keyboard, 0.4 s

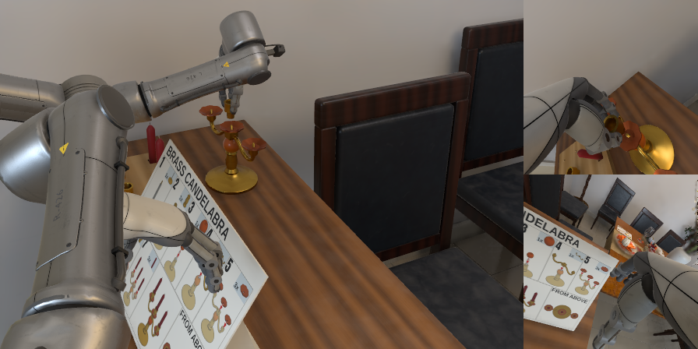R -115 518 572, 1 100 0, 97 -1 25, 104, tips 9 -10 133, 25 112 135, 7 113 135, -11 113 131. L -58 597 1263, -2 100 0, 35 1 -94, 24, tips 15 -29 134, 26 -69 136, 7 -70 135, -12 -46 60. Base. Camera 806, 1 53 85, 100 -2 0

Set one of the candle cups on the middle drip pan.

L> d1 f5 s2 x15
